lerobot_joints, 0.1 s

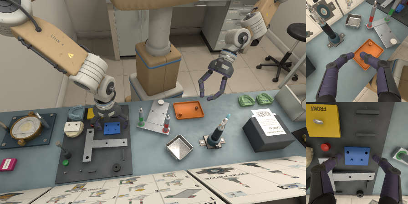R joints 60 47 -109 92 -49 -21 60, 289 -342 21, -1 0 -100, 33 94 0, 78, tips 0 -47 146, 0 47 146. L joints 37 30 -78 98 -25 -30 142, 360 31 103, 32 -59 -74, -88 -48 -1, 12, tips 0 15 146, 0 -14 147. Torso joints 709. Base. Camera 677 -377 630, -55 30 -78, 44 90 4
{"right_j1.pos": 60.3, "right_j2.pos": 46.8, "right_j3.pos": -109.2, "right_j4.pos": 92.0, "right_j5.pos": -48.8, "right_j6.pos": -20.8, "right_j7.pos": 60.0, "right_grip.pos": 61, "right_thumb_x.pos": 0.0, "right_thumb_y.pos": -47.2, "right_thumb_z.pos": 146.2, "right_index_x.pos": 0.0, "right_index_y.pos": 46.9, "right_index_z.pos": 146.3, "left_j1.pos": 37.2, "left_j2.pos": 30.1, "left_j3.pos": -78.3, "left_j4.pos": 97.9, "left_j5.pos": -25.0, "left_j6.pos": -29.7, "left_j7.pos": 142.2, "left_grip.pos": 10, "left_thumb_x.pos": 0.0, "left_thumb_y.pos": 15.0, "left_thumb_z.pos": 146.4, "left_index_x.pos": 0.0, "left_index_y.pos": -14.1, "left_index_z.pos": 146.6, "t1.pos": 709.0, "forward.pos": 0.0, "left.pos": 0.0, "turn_left.pos": 0.0}

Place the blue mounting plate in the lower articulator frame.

{"right_j1.pos": 60.2, "right_j2.pos": 46.6, "right_j3.pos": -109.3, "right_j4.pos": 91.9, "right_j5.pos": -48.8, "right_j6.pos": -21.0, "right_j7.pos": 60.1, "right_grip.pos": 57, "right_thumb_x.pos": 0.0, "right_thumb_y.pos": -42.2, "right_thumb_z.pos": 146.2, "right_index_x.pos": 0.0, "right_index_y.pos": 41.9, "right_index_z.pos": 146.3, "left_j1.pos": 37.2, "left_j2.pos": 30.1, "left_j3.pos": -78.2, "left_j4.pos": 97.8, "left_j5.pos": -25.1, "left_j6.pos": -29.7, "left_j7.pos": 142.3, "left_grip.pos": 10, "left_thumb_x.pos": 0.0, "left_thumb_y.pos": 15.2, "left_thumb_z.pos": 146.4, "left_index_x.pos": 0.0, "left_index_y.pos": -14.8, "left_index_z.pos": 146.7, "t1.pos": 708.9, "forward.pos": 0.0, "left.pos": -0.2, "turn_left.pos": 0.0}
